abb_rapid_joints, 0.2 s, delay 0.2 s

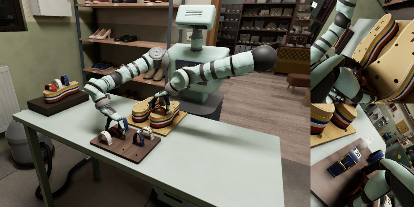R joints 67 43 -35 73 119 -94 -33, 606 -151 27, 10 1 -100, -1 100 1, 78, tips 12 -7 104, 18 84 106, 4 85 106. L joints 114 50 -97 117 101 -35 10, 422 -34 87, 10 -2 -99, -1 100 -2, 58, tips 12 -5 104, 17 -75 105, 3 -75 105. Torso joints 171. Base. Camera 1148 336 473, -81 -44 -40, -49 87 3
T_ROB_R: MoveAbsJ [66.9,42.9,-35.1,72.8,118.8,-93.6,-33.2], vmax, fine, tool0;
T_ROB_R: g_MoveTo 78.5;
T_ROB_R: Set_thumb [12.2,-6.6,104.2];
T_ROB_R: Set_index [18.0,84.2,105.9];
T_ROB_R: Set_middle [3.7,84.8,105.7];
T_ROB_L: MoveAbsJ [113.9,49.5,-96.7,117.2,101.4,-35.2,9.9], vmax, fine, tool0;
T_ROB_L: g_MoveTo 57.9;
T_ROB_L: Set_thumb [12.1,-4.8,104.3];
T_ROB_L: Set_index [17.2,-75.1,105.3];
T_ROB_L: Set_middle [2.8,-75.5,105.1];
Set_torso [171.4];
Set_base [0.0,0.0,0.0];

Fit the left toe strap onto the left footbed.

T_ROB_R: MoveAbsJ [67.1,42.7,-35.1,72.2,118.9,-93.7,-33.5], vmax, fine, tool0;
T_ROB_R: g_MoveTo 78.4;
T_ROB_R: Set_thumb [12.2,-6.5,104.3];
T_ROB_R: Set_index [18.1,84.4,105.8];
T_ROB_R: Set_middle [3.7,85.0,105.7];
T_ROB_L: MoveAbsJ [112.4,48.8,-97.4,116.8,99.0,-34.4,10.4], vmax, fine, tool0;
T_ROB_L: g_MoveTo 42.6;
T_ROB_L: Set_thumb [14.8,-35.1,99.5];
T_ROB_L: Set_index [16.9,-55.1,103.9];
T_ROB_L: Set_middle [3.3,-65.6,104.1];
Set_base [0.0,-0.1,0.0];
